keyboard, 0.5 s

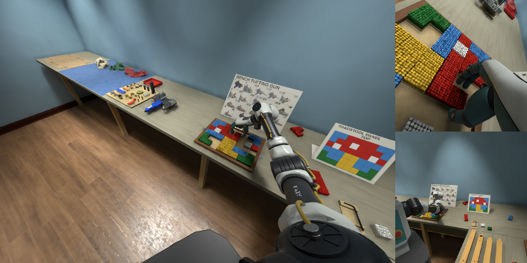R 275 564 583, 0 100 1, -83 0 55, 47, tips 15 16 124, 24 78 126, 6 78 125, -10 40 66, -21 39 60. Base. Head -26 38. Camera 600, 3 69 72, 100 -4 0

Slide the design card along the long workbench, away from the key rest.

> a26 r78 s4 e6 x22 thumb 0 13 0 index 0 -12 0 middle 0 -12 0
